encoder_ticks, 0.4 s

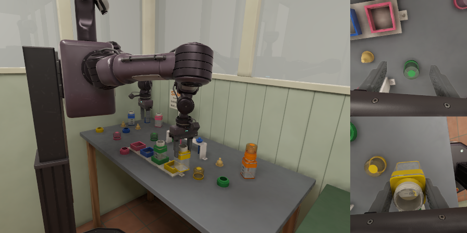R joints 105 61 -118 126 -74 -4 61, 364 -243 135, 0 0 -100, -100 -3 0, 51. L joints 117 53 -128 126 -67 4 -21, 378 220 155, 0 0 -100, -1 100 0, 72. Torso joints 771. Base. Camera -63 -914 518, 48 83 -27, 87 -49 4
3239,2747,702,3487,1209,2008,2740,51,3377,2649,587,3480,1282,2090,1812,72,771,0,0,2048

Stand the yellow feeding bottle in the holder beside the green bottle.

3243,2660,693,3475,1240,2018,2388,45,3423,2869,542,3397,1203,2070,1461,72,772,0,0,2048
